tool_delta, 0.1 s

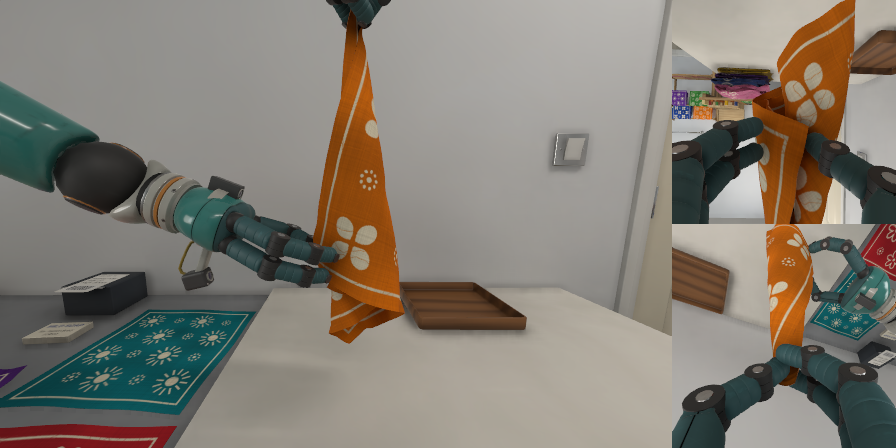R 25 -173 256, -13 88 46, -91 8 -41, 0, tips 0 -4 143, 12 2 144, -12 7 146. L -18 71 257, 93 36 2, -1 -2 100, 32, tips 0 25 145, 12 -24 147, -12 -24 147. Base. Head 0 8. Camera 1083, 0 14 99, 100 0 0

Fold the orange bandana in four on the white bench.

R500500500t500509495i500494498m500488495 L500500500t500500500i500501500m500500500 B500500500
